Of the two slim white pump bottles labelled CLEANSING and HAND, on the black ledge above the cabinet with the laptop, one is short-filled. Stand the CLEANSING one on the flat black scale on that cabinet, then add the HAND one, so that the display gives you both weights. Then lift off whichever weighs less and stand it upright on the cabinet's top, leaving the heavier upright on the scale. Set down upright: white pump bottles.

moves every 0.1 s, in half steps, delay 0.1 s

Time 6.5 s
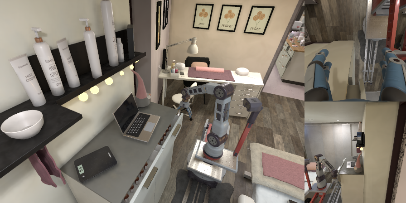C535 R583752563500600500589500455126t518426647i518574647m482574647r482426647e632646495

hold
R500498500
R500492500e500492500
R500484502e502482502
R500474502e502474504
R500468500e504466504
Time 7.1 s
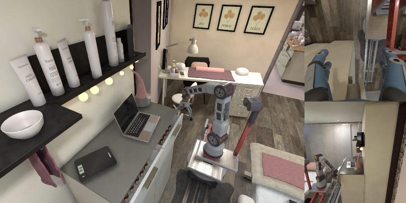C535 R583750563500600500589500455126t518426647i518574647m482574647r482426647e632643495

R500460500e506460504
R500454502e506458504
R500448502e510458502
R500452500e508458504
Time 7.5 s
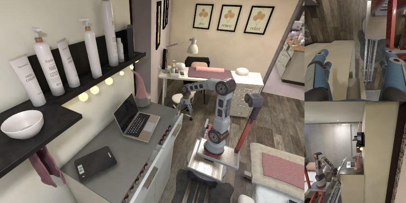C535 R583741564500600500589500455126t518426647i518574647m482574647r482426647e634635496

R500456500e508458506
R502460502e508458508
R502458502e508458508
R500460502e508458510
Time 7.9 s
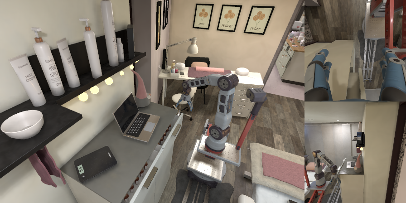C535 R583732564500600500589500455126t518426647i518574647m482574647r482426647e635628497

R500460500e508458510
R500460500e510458510
R500458500e510458510
R500460502e510458512
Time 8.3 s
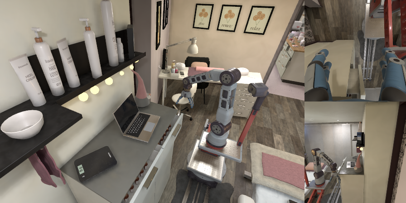C535 R583722564500600500589500455126t518426647i518574647m482574647r482426647e638617499

R500460502e510458514
R500458502e512458514
R500458500e514458514
R500460500e514458514
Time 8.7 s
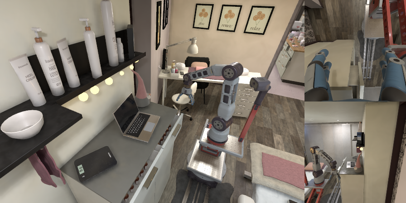C535 R583714564500600500589500455126t518426647i518574647m482574647r482426647e640610501

R500460502e515458516
R500458502e517458515
R500460500e517458517
R502462500e517458519
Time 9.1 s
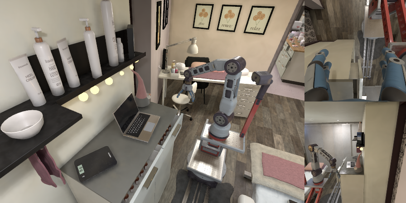C535 R583705564500600500589500455126t518426647i518574647m482574647r482426647e643601504

R500460502e517458521
R500458502e519458521
R500458500e519458521
R500460500e521458523
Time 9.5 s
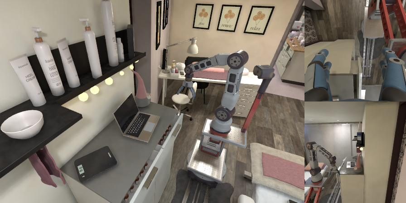C535 R584696565500600500589500455126t518426647i518574647m482574647r482426647e648589510

R500462500e519458525
R500460500e521458527
R502458506e521458529
R509458518e521458533
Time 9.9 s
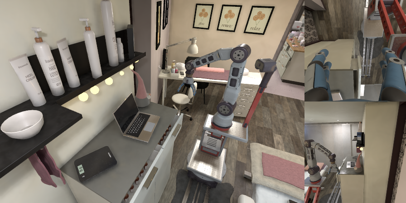C535 R584687565500600500589500455126t518426647i518574647m482574647r482426647e652581515

R515460530e519458537
R517462535e519458541
R517468535e520458545
R515476530e517464541
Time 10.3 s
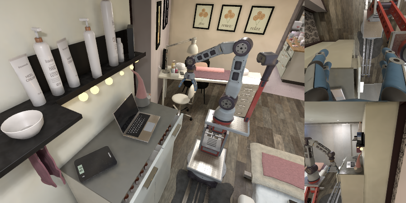C535 R586680570500600500589500455126t518426647i518574647m482574647r482426647e655574522

R511484520e511476528
R504492508e506490512
hold
hold
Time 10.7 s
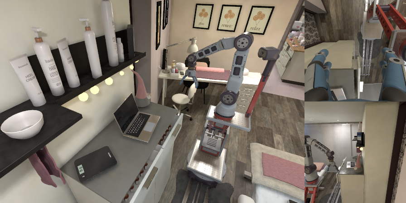C535 R589676574500600500589500455126t518426647i518574647m482574647r482426647e658568528

hold
B502500500
B507500500
B514500500
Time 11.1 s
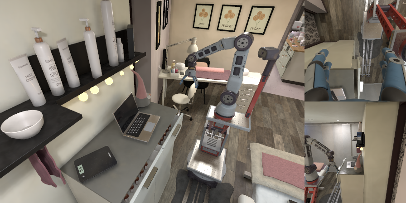C535 R589676574500600500589500455126t518426647i518574647m482574647r482426647e658568528

B521500500
B528499499
B535499499
B541500499
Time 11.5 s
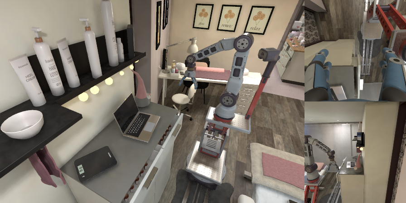C535 R584676566500600500589500455126t518426647i518574647m482574647r482426647e652568517

B547500500
B552499499
B557499499
B562499499
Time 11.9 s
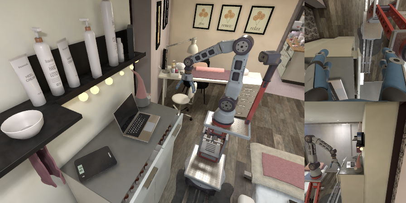C535 R574676547500600500589500455126t518426647i518574647m482574647r482426647e642568498

B565499499
B568500499
B570500499
B573499499
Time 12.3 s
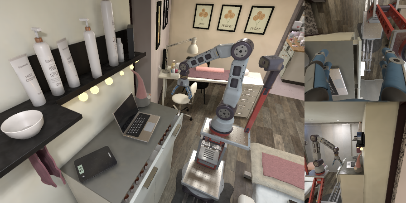C535 R562676522500600500589500454126t518426647i518574647m482574647r482426647e628568472

B574499499
B574500499
B573500499
B572499499
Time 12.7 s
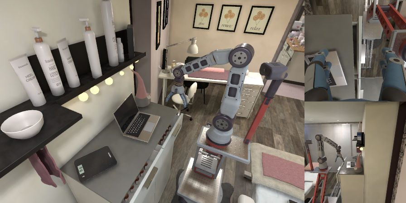C535 R549676498500600500589500454126t518426647i518574647m482574647r482426647e617569451

B570499499
B568500499
B565500499
B562500499
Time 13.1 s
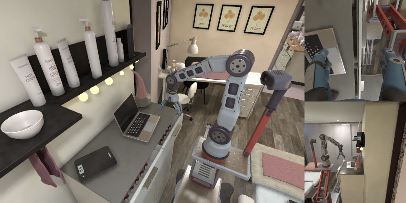C535 R533676469500600500589500454126t518426647i518574647m482574647r482426647e600568418

B557500499
B552500499
B547500499
B541500499
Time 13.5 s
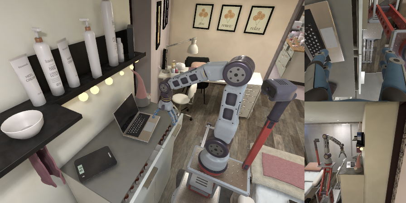C535 R523676450500600500589500454126t518426647i518574647m482574647r482426647e592568402

B535500499
B528500500
B521500500
B514500500
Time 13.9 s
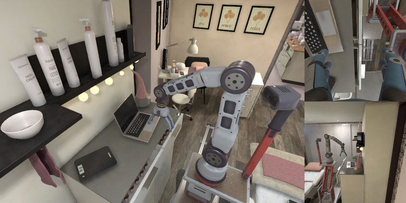C535 R516676436500600500588500453126t518426647i518574647m482574647r482426647e584568389

B508500500
hold
hold
R498498500500498502500
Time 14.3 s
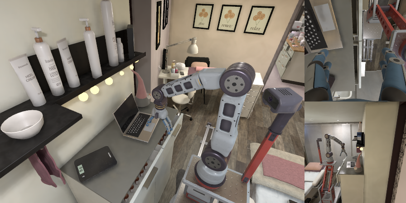C535 R514676433500600500588500453126t518426647i518574647m482574647r482426647e582568385

R486492499502494508500t500504500i500496500m500496500r500504500
R470482500505486518500t500507500i500493500m500493500r500507500
R452470500507476528500t500510500i500490500m500490500r500510500
R438458501512468537500t500510500i500490500m500490500r500510500
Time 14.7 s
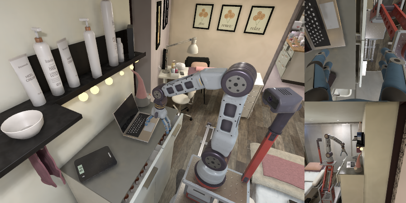C535 R510673433491600502591509460121t518432647i518568647m482568647r482432647e585568383

R428446500518464541500t500509500i500490500m500490500r500510500
R424440500524462543500t500507500i500489500m500489500r500511500
R424434500528462543500t500505500i500489500m500489500r500511500
R426430500532464542500t500505500i500489500m500489500r500511500
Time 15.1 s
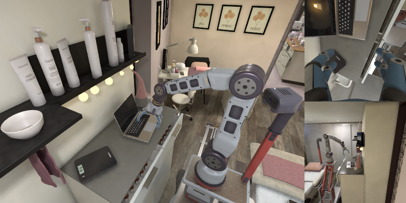C535 R493661433461592509591540489097t518443647i518555647m482555647r482445647e592568379

R426424500536466540500t500506500i500489500m500489500r500511500
R428420500540468538500t500507500i500489500m500489500r500511500
R432416499544470536500t500508500i500496500m500496500r500504500
R434412499546474534500t500509500i500496500m500496500r500504500
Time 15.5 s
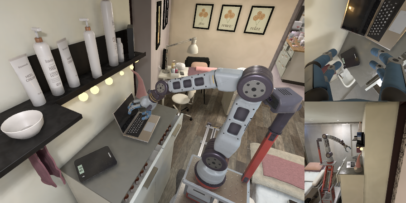C535 R477644433434573519575562524077t518450647i518543647m482543647r482457647e596569376

R438408499550478532500t500509500
R444412499549482528500t500502500i500490499m500490499r500510499
R460434498539490518500t500498500i500499500m500499500r500501500
R476458499525496511500t500500499
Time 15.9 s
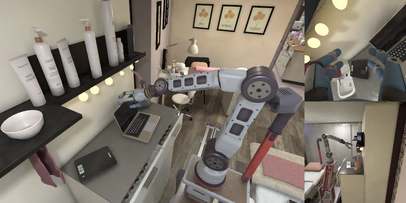C535 R464625434418549529556561556064t518458647i518537647m482537647r482463647e598569377

R486468497516498507500t500503500
R486472499516498507500t500504500
R486474499516498507500
R486474499514498505500
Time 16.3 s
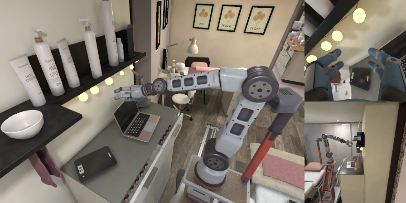C535 R461619434415541533552557564065t518459647i518540647m482540647r482460647e598569377

R486472499514498505500
R486470497516498505500
R486468497518500505500
R488468499518504505500
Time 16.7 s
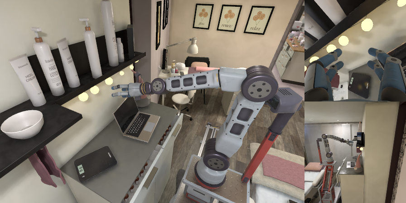C535 R458613434413533536549551571064t518460647i518540647m482540647r482460647e598569377

R488468499518504503500
R488466497518504501500
R488466499518504503500
R488464499520502505500
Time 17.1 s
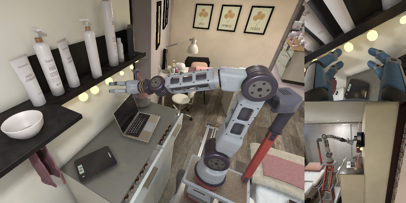C535 R455606434413526541549542576064t518460647i518540647m482540647r482460647e597569378

R484438495534506504500
R478410493546514502500
R479400487550520499500
R485404487546522496500
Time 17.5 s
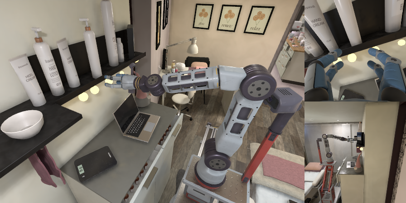C535 R452593433415513551552525582064t518460647i518540647m482540647r482460647e596569380

R493422486534520494500
R497446488522514495500
R500472494512508497500
R500490498
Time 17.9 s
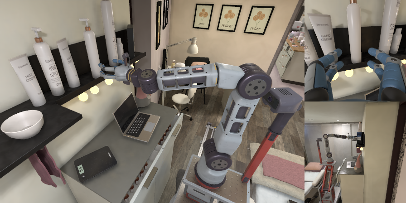C535 R450575431423501564564501577064t518460647i518540647m482540647r482460647e592568381

hold
hold
R483504515
R465506530
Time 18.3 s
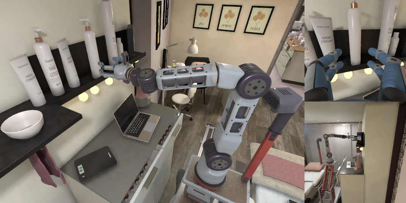C535 R450575431424500565565500576064t518460647i518540647m482540647r482460647e592568381

R448508545
R443506551
R439506553
R446504545
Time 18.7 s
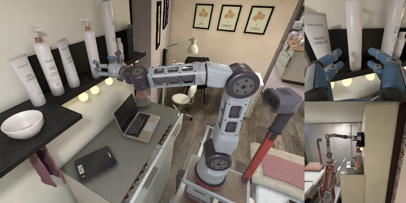C535 R439576441424501565565500576064t518460647i518540647m482540647r482460647e577569384

R460500536
R469500528
R475500523
R477500519
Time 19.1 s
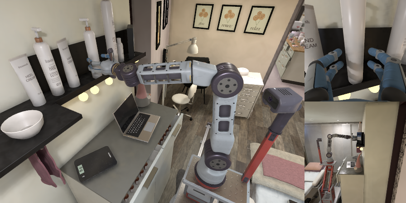C535 R431576447424500565565500576064t518460647i518540647m482540647r482460647e571570386

R487500511
hold
R500500500
hold
